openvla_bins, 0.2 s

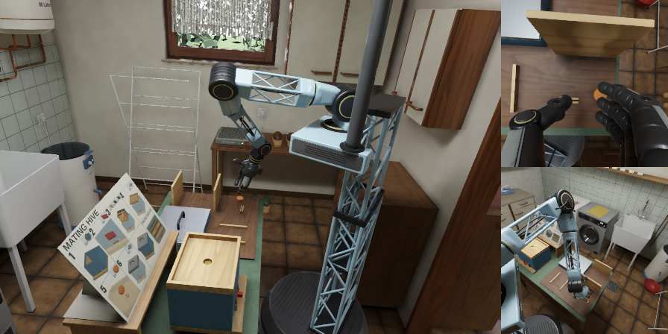R -50 112 1735, -38 80 46, 7 -47 88, 43, tips 0 -34 176, 30 32 178, 0 32 178, -30 32 178. Camera 1012, 6 -89 -45

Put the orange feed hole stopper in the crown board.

133 135 157 128 128 129 73 128 128 128 128 128 128 128 128 128 128 128 128
